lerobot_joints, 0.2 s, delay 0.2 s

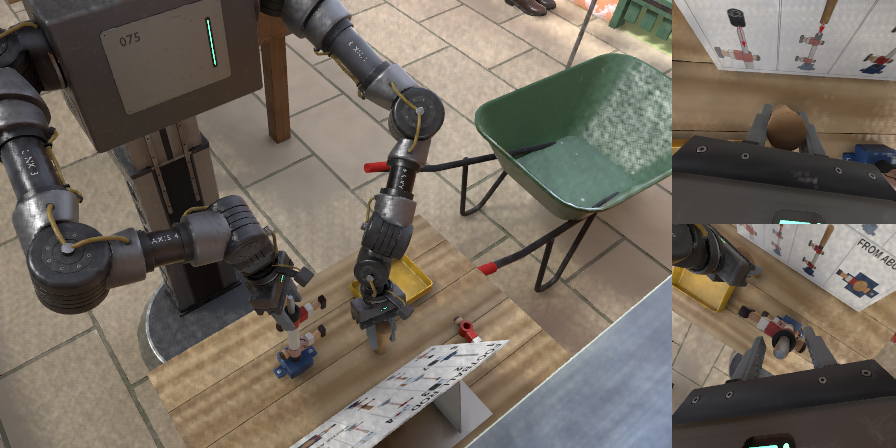R joints 78 11 -99 99 -64 -27 -53, 498 -2 222, 24 24 -94, 71 -70 0, 54. L joints 66 19 -113 71 -38 -25 -52, 585 172 53, 33 -6 -94, -16 -99 0, 34. Torso joints 857. Base. Camera 996 -277 1169, -51 38 -77, 58 81 2
{"right_j1.pos": 77.5, "right_j2.pos": 10.9, "right_j3.pos": -99.4, "right_j4.pos": 99.0, "right_j5.pos": -64.3, "right_j6.pos": -26.6, "right_j7.pos": -52.9, "right_grip.pos": 49, "left_j1.pos": 66.1, "left_j2.pos": 19.2, "left_j3.pos": -112.8, "left_j4.pos": 71.1, "left_j5.pos": -38.4, "left_j6.pos": -24.7, "left_j7.pos": -51.5, "left_grip.pos": 31, "t1.pos": 857.0, "forward.pos": 0.0, "left.pos": 0.0, "turn_left.pos": 0.0}

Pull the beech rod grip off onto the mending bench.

{"right_j1.pos": 77.5, "right_j2.pos": 11.0, "right_j3.pos": -99.4, "right_j4.pos": 99.2, "right_j5.pos": -64.3, "right_j6.pos": -26.6, "right_j7.pos": -52.8, "right_grip.pos": 13, "left_j1.pos": 66.1, "left_j2.pos": 19.2, "left_j3.pos": -112.8, "left_j4.pos": 71.0, "left_j5.pos": -38.4, "left_j6.pos": -24.7, "left_j7.pos": -51.6, "left_grip.pos": 58, "t1.pos": 857.0, "forward.pos": 0.1, "left.pos": 0.0, "turn_left.pos": 0.0}
